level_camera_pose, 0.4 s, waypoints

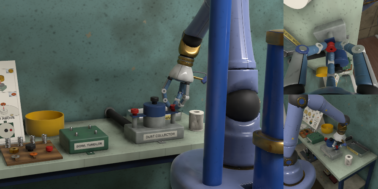R 121 406 1666, -25 96 -10, -37 -19 -91, 22, tips 0 -19 145, 17 9 145, -16 10 146. Base. Camera 521, 0 22 98, 100 -1 0
R530601666475596490463481409022t500500500i500500500m500500500 B500500500

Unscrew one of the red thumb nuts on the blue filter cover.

R530602666476596490489487401008t500505499i491495497m512499495
